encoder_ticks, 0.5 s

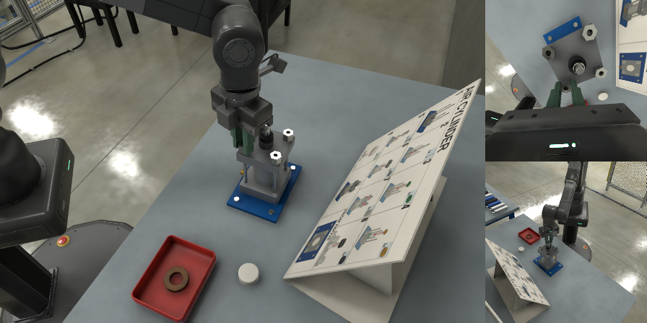R joints 9 40 74 0 65 -41, 591 -148 162, 0 0 -100, 53 -85 0, 18. Torso joints 442. Base. Camera 501 -616 660, 12 64 -76, 97 -23 -4
2147,2508,2894,2047,2791,1585,18,442,0,0,2048

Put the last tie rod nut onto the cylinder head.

2147,2508,2895,2047,2788,2339,0,442,0,0,2048
